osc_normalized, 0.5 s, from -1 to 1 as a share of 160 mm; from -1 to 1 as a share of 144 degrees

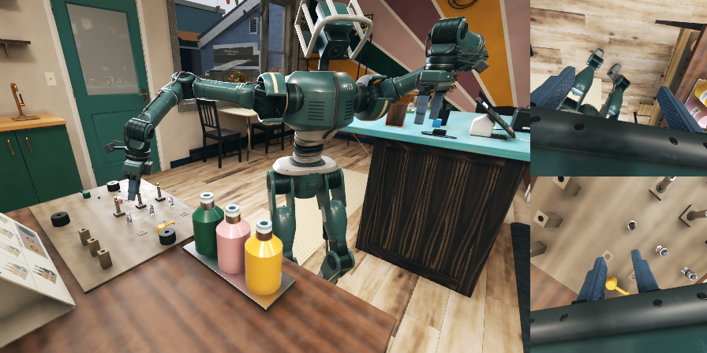R 161 -690 936, -2 -24 -97, -100 8 0, 34. L 401 142 1194, 0 0 -100, 47 -88 0, 110. Base. Camera 984 -482 1307, -89 25 -38, 26 97 2

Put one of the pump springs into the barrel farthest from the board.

[-0.188, -0.232, -0.260, -0.023, 0.001, 0.000, 0.38, 0.000, 0.000, 0.000, 0.000, 0.000, 0.000, -1.00, 0.000, 0.000, 0.000]
